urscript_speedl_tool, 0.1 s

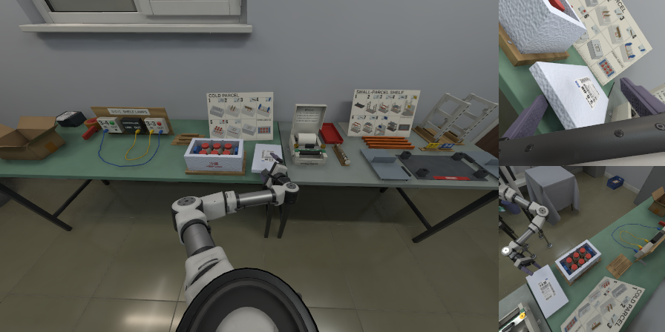R 88 564 586, -29 24 93, 39 -86 34, 110. Base. Camera 661, 0 70 72, 100 0 0

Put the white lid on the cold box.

speedl(in_tool([0.040, 0.009, 0.004, 0.06, 0.18, -0.67]), a=5)
rq_move(0)
set_base([0.000, 0.000, 0.00])
